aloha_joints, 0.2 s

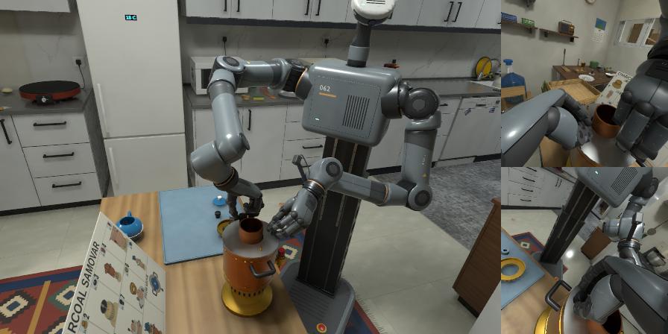R joints 91 42 -96 71 140 -84 -112, 560 -95 266, 1 -2 -100, -85 53 -2, 25, tips 17 26 124, 25 67 125, 6 68 124, -13 40 66. L joints 9 17 -46 114 -21 -65 106, 550 -3 257, 40 -60 -69, -84 -54 -2, 5, tips 16 -36 124, 24 -57 124, 6 -57 125, -13 -41 66. Torso joints 816. Base. Camera 1148 269 781, -76 -45 -47, -53 85 5
[0.162, 0.297, -0.809, 1.998, -0.372, -1.137, 1.842, 0.05, 0.016, -0.036, 0.124, 0.024, -0.057, 0.124, 0.006, -0.057, 0.125, -0.013, -0.041, 0.066, 1.586, 0.732, -1.680, 1.237, 2.449, -1.468, -1.949, 0.26, 0.017, 0.026, 0.124, 0.025, 0.067, 0.125, 0.006, 0.068, 0.124, -0.013, 0.040, 0.066, 0.816, 0.000, 0.000, 0.000]

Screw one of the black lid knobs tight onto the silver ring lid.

[0.160, 0.297, -0.808, 1.960, -0.353, -1.127, 1.845, 0.12, 0.016, -0.036, 0.124, 0.024, -0.057, 0.125, 0.006, -0.070, 0.130, -0.013, -0.041, 0.065, 1.583, 0.637, -1.671, 1.137, 2.390, -1.599, -2.124, 0.29, 0.017, 0.024, 0.124, 0.025, 0.069, 0.125, 0.006, 0.069, 0.124, -0.013, 0.040, 0.066, 0.815, 0.000, 0.000, 0.000]
